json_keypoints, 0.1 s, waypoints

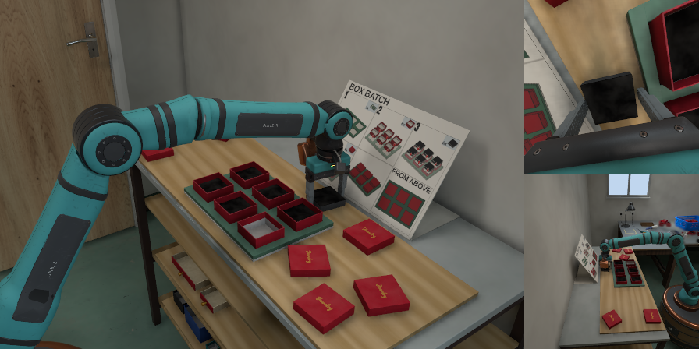R 912 108 32, 0 0 -100, -100 -10 0, 88. Camera 348 -932 780, 30 81 -50, 94 -34 0
{"arm": {"points": [912.0, 107.6, 152.4, 965.4, 113.3, 32.3, 857.9, 103.0, 32.6]}}

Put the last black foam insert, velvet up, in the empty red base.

{"arm": {"points": [911.6, 108.9, 152.0, 940.3, 111.7, 32.0, 883.0, 105.4, 32.0]}}
